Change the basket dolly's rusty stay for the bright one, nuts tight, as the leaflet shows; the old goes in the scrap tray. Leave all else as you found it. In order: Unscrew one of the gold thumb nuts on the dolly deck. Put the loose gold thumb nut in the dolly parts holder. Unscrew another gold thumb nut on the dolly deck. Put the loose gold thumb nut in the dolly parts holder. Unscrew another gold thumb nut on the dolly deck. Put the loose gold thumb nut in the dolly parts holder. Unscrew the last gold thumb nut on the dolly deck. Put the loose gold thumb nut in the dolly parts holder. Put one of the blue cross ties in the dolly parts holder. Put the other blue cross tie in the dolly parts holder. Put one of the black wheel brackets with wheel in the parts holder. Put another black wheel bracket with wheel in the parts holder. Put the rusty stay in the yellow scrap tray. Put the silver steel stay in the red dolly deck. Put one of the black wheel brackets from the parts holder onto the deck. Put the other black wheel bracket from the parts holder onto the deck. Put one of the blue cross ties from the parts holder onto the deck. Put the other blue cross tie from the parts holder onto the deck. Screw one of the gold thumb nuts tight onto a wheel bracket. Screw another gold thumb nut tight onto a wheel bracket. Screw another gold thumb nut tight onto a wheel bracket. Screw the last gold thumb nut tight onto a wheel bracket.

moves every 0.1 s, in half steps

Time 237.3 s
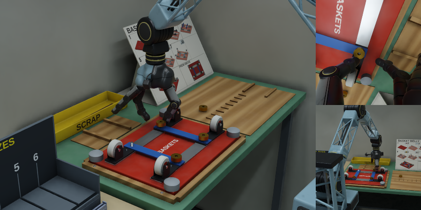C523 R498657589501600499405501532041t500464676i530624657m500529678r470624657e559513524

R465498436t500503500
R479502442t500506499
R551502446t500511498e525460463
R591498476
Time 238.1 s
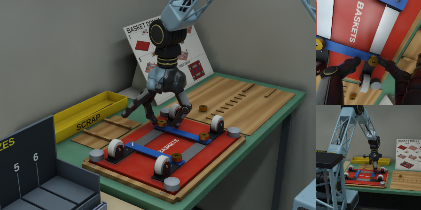C523 R508657583499600500405500532048t500468676i530624657m500539679r470624657e564507521

R442498552m500489498
R405502525
R447504476m500499500
R483498447
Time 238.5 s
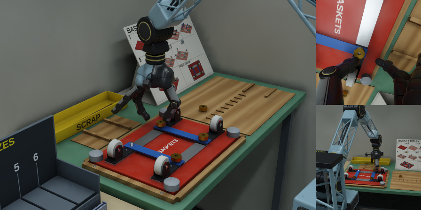C523 R498657590501600499405501532042t500464676i530624657m500529677r470624657e559513524

R467500437t500503500
R481504441t500506499
R550502444t500511499
R591498474
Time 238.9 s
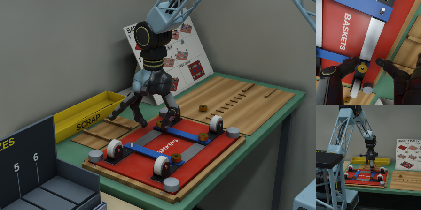C523 R496657578500600500405500532043t500464676i530624657m500530678r470624657e560508517

R555496523t500502499
R515502554t500499500
R530504561
R515500554
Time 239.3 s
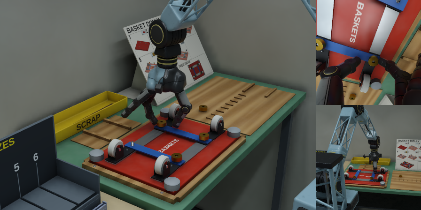C523 R507657583499600500405500532048t500467676i530624657m500539679r470624657e564507521

R445500554m500490498
R408502526m500492499
R448504478m500498500
R483498445m500500501
